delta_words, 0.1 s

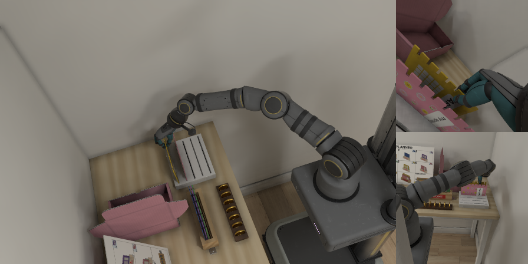R -276 1283 844, -7 100 -2, -96 -7 -28, 1, tips 13 32 105, 18 45 106, 4 45 106. Base. Camera 2195, -10 82 57, 99 12 0

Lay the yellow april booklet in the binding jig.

R up 6 close 1t501512497i499497498m500496498 B500500500
